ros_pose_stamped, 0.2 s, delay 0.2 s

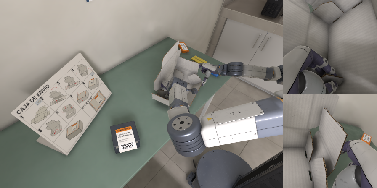R 509 -63 67, 35 26 -90, 91 -31 27, 96, tips 13 -14 122, 23 105 124, 6 107 125, -10 40 66, -21 39 59. L 559 165 31, 19 13 -97, -65 76 -3, 0, tips 14 -37 123, 22 -50 124, 5 -48 122, -10 -44 55, -22 -42 50. Base. Camera 185 711 764, 49 -45 -75, -68 -73 0
right_pose: {position: {x: 0.5085, y: -0.0630, z: 0.0675}, orientation: {x: 0.777, y: 0.588, z: 0.224, w: 0.002}}
right_gripper: {position: 0.0960}
right_thumb: {thumb_x: 0.0125, thumb_y: -0.0144, thumb_z: 0.1220}
right_index: {index_x: 0.0232, index_y: 0.1055, index_z: 0.1240}
right_middle: {middle_x: 0.0063, middle_y: 0.1065, middle_z: 0.1254}
right_ring: {ring_x: -0.0096, ring_y: 0.0401, ring_z: 0.0660}
right_little: {little_x: -0.0213, little_y: 0.0391, little_z: 0.0593}
left_pose: {position: {x: 0.5593, y: 0.1647, z: 0.0313}, orientation: {x: -0.347, y: 0.931, z: 0.026, w: 0.113}}
left_gripper: {position: 0.0000}
left_thumb: {thumb_x: 0.0142, thumb_y: -0.0374, thumb_z: 0.1231}
left_index: {index_x: 0.0219, index_y: -0.0498, index_z: 0.1236}
left_middle: {middle_x: 0.0054, middle_y: -0.0478, middle_z: 0.1223}
left_ring: {ring_x: -0.0099, ring_y: -0.0437, ring_z: 0.0545}
left_little: {little_x: -0.0219, little_y: -0.0421, little_z: 0.0505}
base: {forward: 0.0000, left: 0.0000, turn_left: 0.000}

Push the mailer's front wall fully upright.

right_pose: {position: {x: 0.5351, y: -0.0377, z: 0.0947}, orientation: {x: 0.765, y: 0.594, z: 0.238, w: 0.076}}
right_thumb: {thumb_x: 0.0162, thumb_y: -0.0114, thumb_z: 0.1230}
right_index: {index_x: 0.0236, index_y: 0.1055, index_z: 0.1240}
right_ring: {ring_x: -0.0097, ring_y: 0.0401, ring_z: 0.0661}
right_little: {little_x: -0.0206, little_y: 0.0389, little_z: 0.0593}
left_pose: {position: {x: 0.5572, y: 0.1731, z: 0.0021}, orientation: {x: -0.349, y: 0.931, z: 0.035, w: 0.099}}
left_thumb: {thumb_x: 0.0193, thumb_y: -0.0706, thumb_z: 0.1061}
left_index: {index_x: 0.0195, index_y: -0.0360, index_z: 0.1167}
left_middle: {middle_x: 0.0047, middle_y: -0.0335, middle_z: 0.1144}
left_ring: {ring_x: -0.0100, ring_y: -0.0436, ring_z: 0.0554}
left_little: {little_x: -0.0215, little_y: -0.0420, little_z: 0.0507}
